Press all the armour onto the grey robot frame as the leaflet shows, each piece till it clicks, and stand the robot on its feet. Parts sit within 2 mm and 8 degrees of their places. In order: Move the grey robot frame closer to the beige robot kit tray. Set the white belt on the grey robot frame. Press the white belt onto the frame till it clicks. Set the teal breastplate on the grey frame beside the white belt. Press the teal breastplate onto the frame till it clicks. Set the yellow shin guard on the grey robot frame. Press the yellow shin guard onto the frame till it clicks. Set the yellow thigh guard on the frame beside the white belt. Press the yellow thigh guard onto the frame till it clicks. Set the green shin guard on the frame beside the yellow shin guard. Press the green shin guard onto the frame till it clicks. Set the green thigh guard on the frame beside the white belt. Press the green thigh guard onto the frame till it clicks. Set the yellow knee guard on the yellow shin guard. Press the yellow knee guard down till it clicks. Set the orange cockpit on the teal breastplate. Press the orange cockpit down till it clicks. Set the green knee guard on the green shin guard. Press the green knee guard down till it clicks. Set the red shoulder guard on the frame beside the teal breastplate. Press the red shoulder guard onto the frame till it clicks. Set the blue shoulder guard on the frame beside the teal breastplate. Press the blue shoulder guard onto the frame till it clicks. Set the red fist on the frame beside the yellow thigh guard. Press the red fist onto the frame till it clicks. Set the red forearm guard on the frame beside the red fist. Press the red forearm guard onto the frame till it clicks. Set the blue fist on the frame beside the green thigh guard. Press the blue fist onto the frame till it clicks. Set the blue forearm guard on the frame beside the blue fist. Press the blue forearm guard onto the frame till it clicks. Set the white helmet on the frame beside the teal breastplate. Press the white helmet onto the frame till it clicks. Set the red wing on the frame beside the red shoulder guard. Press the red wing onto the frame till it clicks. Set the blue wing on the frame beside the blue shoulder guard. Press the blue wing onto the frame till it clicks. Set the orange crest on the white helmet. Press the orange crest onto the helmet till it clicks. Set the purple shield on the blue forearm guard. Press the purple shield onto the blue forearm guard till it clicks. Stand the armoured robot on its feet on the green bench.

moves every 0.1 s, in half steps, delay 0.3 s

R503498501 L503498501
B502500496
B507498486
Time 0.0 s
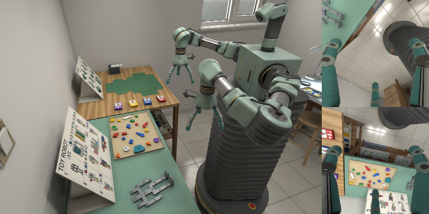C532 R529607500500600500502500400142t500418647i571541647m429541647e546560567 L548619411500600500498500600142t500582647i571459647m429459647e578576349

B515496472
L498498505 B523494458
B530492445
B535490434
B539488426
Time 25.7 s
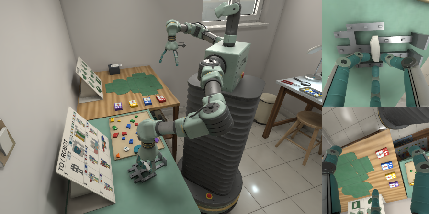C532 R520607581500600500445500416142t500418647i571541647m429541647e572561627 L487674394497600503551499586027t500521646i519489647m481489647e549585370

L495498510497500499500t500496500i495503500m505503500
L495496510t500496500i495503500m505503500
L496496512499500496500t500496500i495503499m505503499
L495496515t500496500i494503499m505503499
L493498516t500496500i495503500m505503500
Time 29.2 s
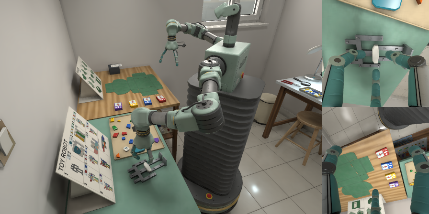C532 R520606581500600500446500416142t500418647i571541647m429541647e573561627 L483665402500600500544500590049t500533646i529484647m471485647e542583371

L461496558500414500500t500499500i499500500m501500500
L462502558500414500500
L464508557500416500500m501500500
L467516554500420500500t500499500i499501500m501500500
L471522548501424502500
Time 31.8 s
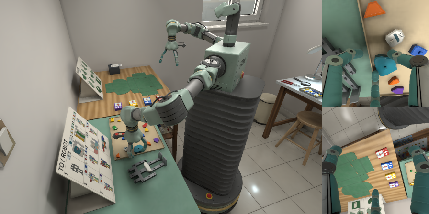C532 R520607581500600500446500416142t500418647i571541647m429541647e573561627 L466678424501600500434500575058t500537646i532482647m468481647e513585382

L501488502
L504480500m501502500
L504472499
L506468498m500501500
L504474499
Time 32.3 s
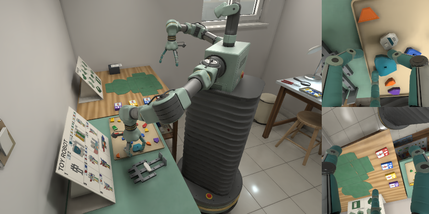C532 R520607581500600500446500416142t500418647i571541647m429541647e573561627 L464677426501600500434500575058t500537646i532482647m468481647e510584384

L503482501m500499500
hold
hold
hold
hold
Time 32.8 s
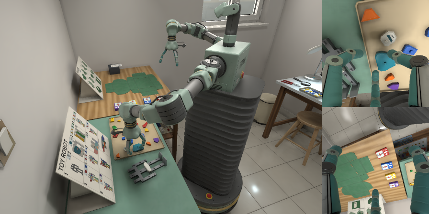C532 R520607581500600500446500416142t500418647i571541647m429541647e573561627 L465673426500600500434500575058t500537646i532482647m468482647e512584383

L507496506501478502500t500499500i497501499m503502499
L510496513501456502500t500495499i492504498m507505498
L514496525500430500500t500499500i497501499m502502499
L516498530500418500500i501499501m498499501
L517498532500410500500
L518498529500408500500
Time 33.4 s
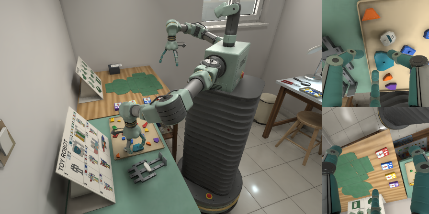C532 R520607581500600500445500416142t500418647i571541647m429541647e573561627 L465673427500600500428500570053t500536646i530483646m471483646e513584383

L514496525500412500500
L512496521500422500500
L510496513500446500500
hold
hold
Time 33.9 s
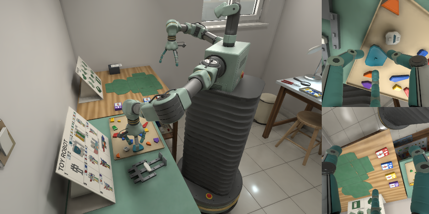C532 R520607581500600500446500416142t500418647i571541647m429541647e573561627 L467673432500600500403500525055t500536646i530482647m469482647e510584384

hold
hold
hold
L502508499
L502520499
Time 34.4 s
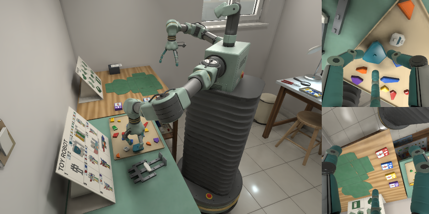C532 R520607581500600500446500416142t500418647i571541647m429541647e573561627 L468673434500600500400500496055t500536646i531482647m469482647e510584384

L502528499
L503530501
L503524501
L503518501
hold
hold
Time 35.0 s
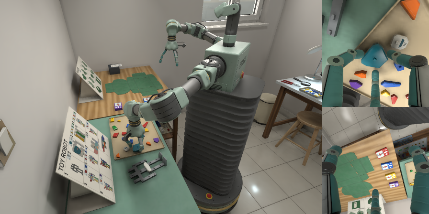C532 R520607581500600500446500416142t500418647i571541647m429541647e573561627 L468677434500600500400500496055t500536646i531482647m469482647e508584386

hold
L503498501
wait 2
Lt500496501i495503500m505503500
hold
Lt500495500
Lt500500499i494503499m501500499
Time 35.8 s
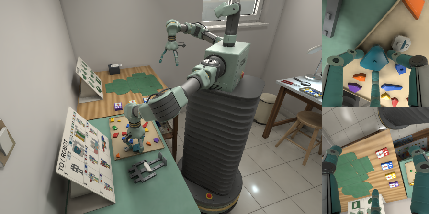C532 R520607581500600500446500416142t500418647i571541647m429541647e573561627 L468679434500600500400500496055t500536646i531482647m469482647e507584387

Lt500497499i497502499m503502499
Lt500493498i493504497m507505497
L503496501
L503492501t500494499i493504498
L503482501
L502472499
L504470499m507504498
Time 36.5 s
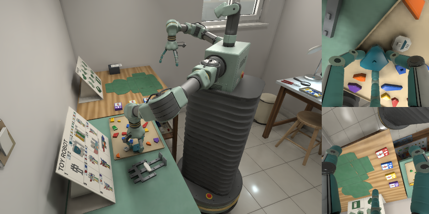C532 R520607581500600500446500416142t500418647i571541647m429541647e572561627 L468679434500600500400500496048t500532647i528484647m472484647e507584387

hold
hold
L503494501
hold
hold
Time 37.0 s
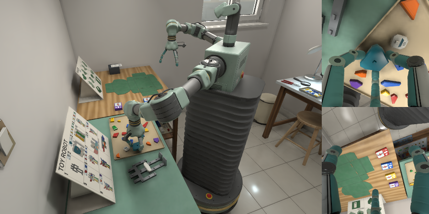C532 R520607581500600500446500416142t500418647i571541647m429541647e573561627 L468676434500600500400500496048t500532647i528484647m472484646e509584385

L502482499498502501500
L504466494498510501500
L506450478498528501500
L512442459500550500500
L516446436500568500500
L519456417500582500500
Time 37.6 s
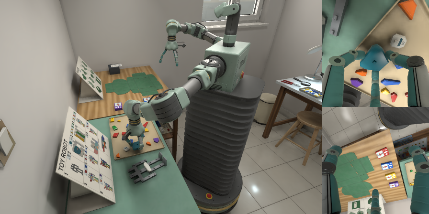C532 R520607581500600500445500416142t500418647i571541647m429541647e573561627 L468674433500600500400500497048t500532647i528484647m473484646e509584385

L521470406501592502500
L523482399499598503500
L524492396499600503500
L524500396498600501500e563486475
L523512399498598501500e555490481
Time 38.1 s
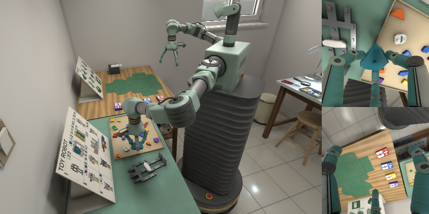C532 R520607581500600500446500416142t500418647i571541647m429541647e573561627 L470665424500600500406500533048t500532647i528484647m473484646e522584378

L521524406500592500500e544494485
L519538422500584500500
L515546440500574500500
L511544463500552500500
L507536480
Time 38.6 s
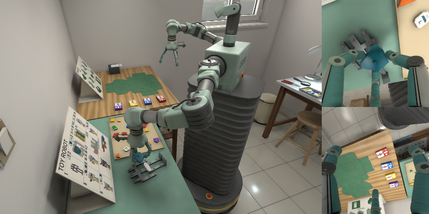C532 R520607581500600500446500416142t500418647i571541647m429541647e572561627 L475665404499600500446499584048t500532647i528484647m473484646e535581372

L503522492
hold
L502502499
hold
hold
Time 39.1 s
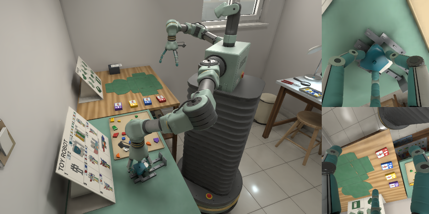C532 R520607581500600500446500416142t500418647i571541647m429541647e573561627 L477674394499600501483499599048t500532647i528484647m473484646e535581372

hold
L503500501
L503504501
L504506500
L504504500
L503504501
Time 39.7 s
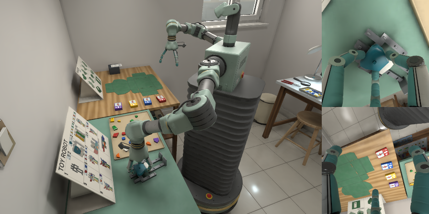C532 R520607581500600500446500416142t500418647i571541647m429541647e573561627 L477675394499600501483499599048t500532647i528484647m473484646e535581372

L503504501
hold
hold
hold
hold
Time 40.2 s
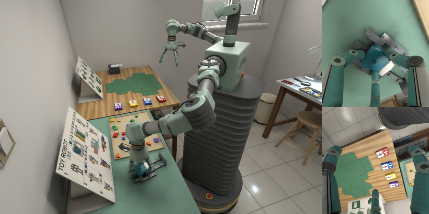C532 R520607581500600500445500416142t500418647i571541647m429541647e573561627 L477677394499600501483499599048t500532647i528484647m473484646e535581373

Lt500497499i497502499m503502499
Lt500501500i499500500m501500500
Lt500502500i501499500m499499500
Lt500503500i503499500m498499500
Li502499500m498499500
hold
L503492501
L502486499
L502476499
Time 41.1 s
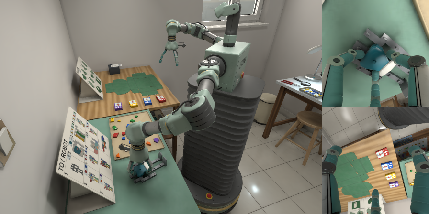C532 R520607581500600500446500416142t500418647i571541647m429541647e573561627 L477677394499600501483499599053t500535647i530483647m471483647e534581373

L502466499e507496497
L503466501e507496497
Le506502500
L503486501
hold
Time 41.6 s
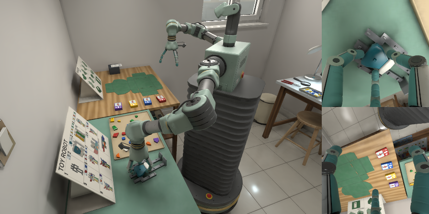C532 R520607581500600500446500416142t500418647i571541647m429541647e573561627 L477675394499600501483499599054t500536647i530482647m470483647e535581372

hold
hold
Lt500491500i492504500m507504500
Lt500487500i489506500m510506500
Lt500487500i489506500m510506500
Lt500488500i489506500m511506500
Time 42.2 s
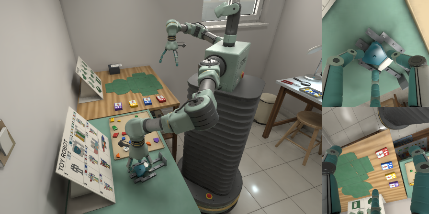C532 R520607581500600500445500416142t500418647i571541647m429541647e572561627 L477672394499600501483499599054t500536647i530482647m470483647e537581372

Lt500492497i491506496m509505496
L503498501499500498500t500496500i497502500m503502500
Lt500494498i494504497m506504497
Lt500487494i485509492m515509492
Lt500498500i498501500m501501500
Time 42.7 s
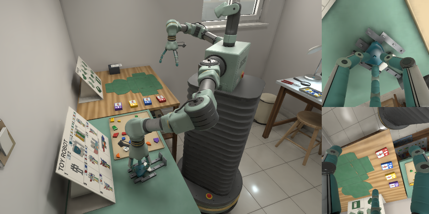C532 R520607581500600500446500416142t500418647i571541647m429541647e572561627 L477672394499600501483499599022t500518647i516490647m483490646e537581372

Lt500494497i492505496m508504496
Lt500508504i508495505m492495505
hold
L502498499498500501500m493496504
hold
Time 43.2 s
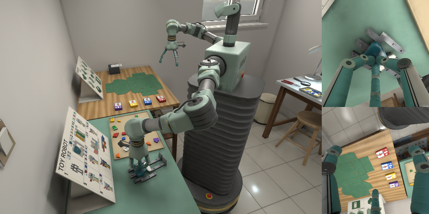C532 R520607581500600500446500416142t500418647i571541647m429541647e572561627 L477672394500600501483499599005t500511644i508495643m491495643e536581372

L502508499
L503516501
L503526501
L503530501
L503528501
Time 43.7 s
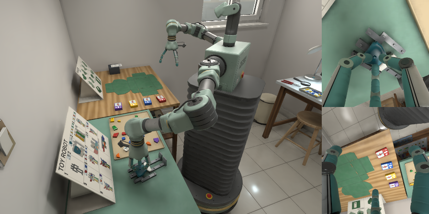C532 R520607581500600500446500416142t500418647i571541647m429541647e573561627 L477672394500600500483500599017t500517647i514492647m485492646e536581372

L504534499
Li501501501
Lt500499500i498503500m502502500
L503520497t500496498i494505497m506505497
L503506497t500492497i488508494m511508495
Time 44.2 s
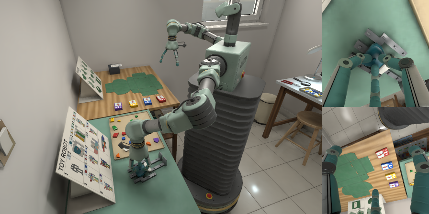C532 R521607582500600500446500416142t500418647i571541647m429541647e572561627 L477675394499600500483500598017t500516646i514490646m485491646e534581373

L503490497t500489495i485510492m514509493
L504470494m511506494
L506448500t500499500i496503498m503500499e519492495
L505436502t500509504i510495505m491495505e520494492
L506446504t500509504i509495505e515496494
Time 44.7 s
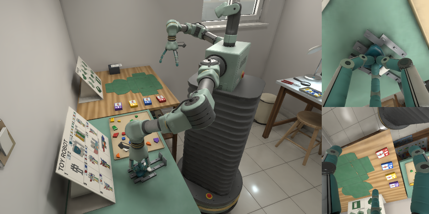C532 R521607582500600500445500416142t500418647i571541647m429541647e572561627 L476676394499600500483500599004t500510643i509494643m492495642e534581373

Le506498498
Lm497498502
hold
hold
L502496499
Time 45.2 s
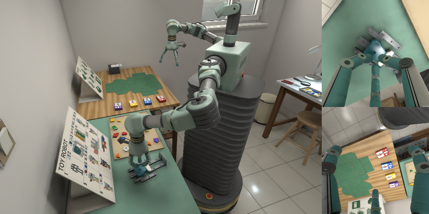C532 R521606582500600500445500416142t500418647i571541647m429541647e573561627 L477667394500600500483500599016t500516646i514492646m486492646e538580372

hold
hold
hold
hold
hold
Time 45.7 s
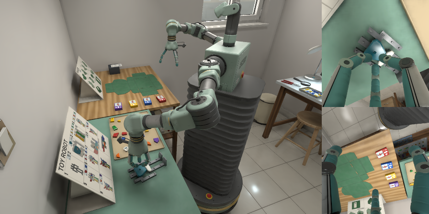C532 R520607581500600500446500416142t500418647i571541647m429541647e573561627 L477667394500600500483500599018t500517646i514492647m485492647e538580372

L494490522t500508500i508496500m493496500
L481482546500502500500t500509500i508495500
L461480582i507496500m493496500
L448482608500504500500
L438488627500504500500
L433492636500504500500
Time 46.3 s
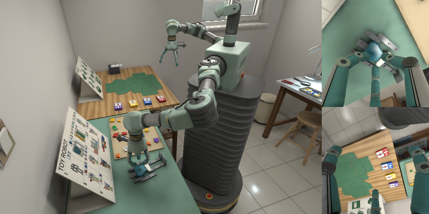C532 R520607581500600500446500416142t500418647i571541647m429541647e572561627 L475665397500600500483500599031t500524646i520488646m480489647e537580372

L432496638500504500500
L432496638501506502500
L432496638501506502500
L434496638501506502500
L432496638500506500500e388510598
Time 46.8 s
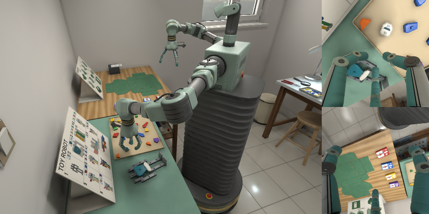C532 R520607581500600500445500416142t500418647i571541647m429541647e572561627 L462664421500600500486500599035t500526646i522487647m478487647e517581380

L432496638500506500500e392506609
L432496638500506500500e399502615
L432496638501506502500
L432496638501506502500
L432496638
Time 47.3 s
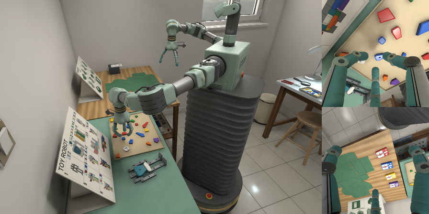C532 R520607581500600500445500416142t500418647i571541647m429541647e573561627 L448664448501600500490500599036t500526646i522487647m478487647e496583396

L432496638501506502500
L432496638
L432498638501506502500
L433502636
L437516630500504500500
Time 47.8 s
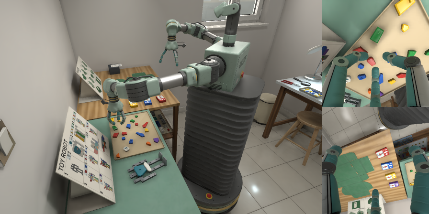C532 R520607581500600500445500416142t500418647i571541647m429541647e573561627 L434664475500600500493500600036t500526646i522487647m478487647e479584420

L443528619501504502500
L460540589501504502500
L476544559
L489534528
hold
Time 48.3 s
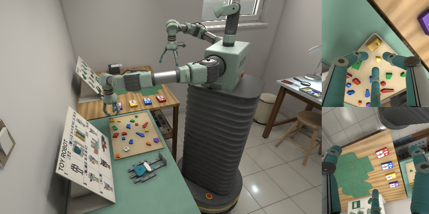C532 R520607581500600500445500416142t500418647i571541647m429541647e572561627 L420667500501600500496500600036t500526646i522487647m478487647e471588451

hold
hold
hold
hold
hold
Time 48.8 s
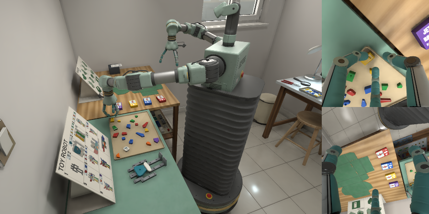C532 R520607581500600500446500416142t500418647i571541647m429541647e572561627 L418673506500600500497500600036t500526646i522487647m478487647e471593462

hold
L506496498
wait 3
L506504498
L507514495
L507522495
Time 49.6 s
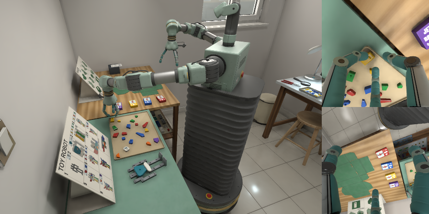C532 R520607581500600500445500416142t500418647i571541647m429541647e572561627 L418673505500600500497500600036t500526646i522487647m478487647e471593462

L505522496
L504518499
L506514500
L511508496
L517502493
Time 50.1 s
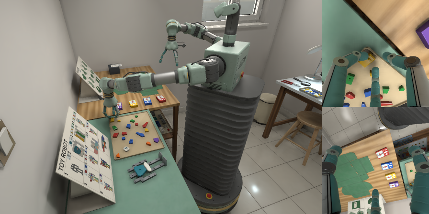C532 R520607581500600500446500416142t500418647i571541647m429541647e572561627 L418676505500600500497500600036t500526646i522487647m478487647e471595462

L520498490
L520496490
hold
L509494496
L504488500
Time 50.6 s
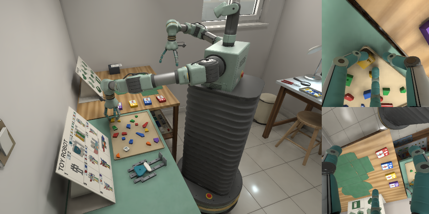C532 R520607581500600500446500416142t500418647i571541647m429541647e572561627 L420678504500600500497500600036t500526646i522487647m478487647e471596460

L503480501
L502470499
L502464499
L504468499
hold
